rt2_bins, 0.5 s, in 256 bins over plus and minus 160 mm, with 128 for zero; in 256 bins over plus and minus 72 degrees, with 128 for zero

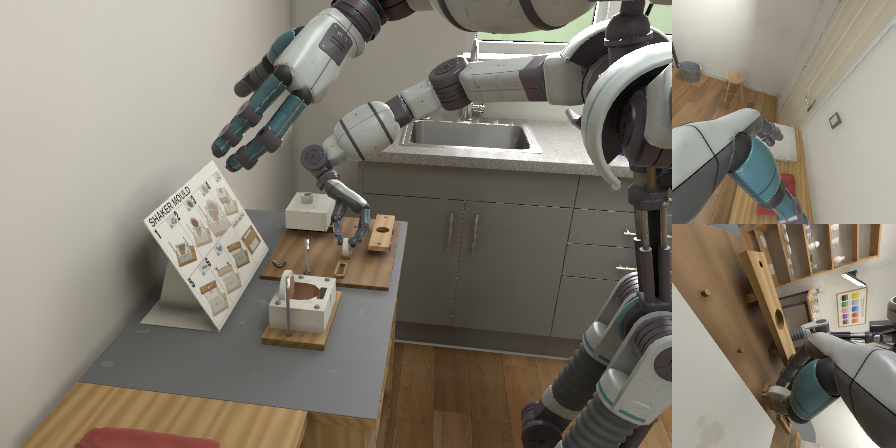R 608 -333 53, -2 67 -75, -100 -3 0, 12, tips 22 39 153, 30 71 155, 6 71 155. L 600 499 607, 78 -4 -63, 19 -94 30, 119, tips 21 14 152, 30 -130 154, 6 -130 154. Base. Camera 345 1180 787, 18 -90 -41, -98 -20 1

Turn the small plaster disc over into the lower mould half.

0 128 128 130 128 128 128 255 130 143 122 128 119 124 129 124 125 128 128 128 128 128 128 0 128 128 128 128 128 128 128 128 128 128 128 128
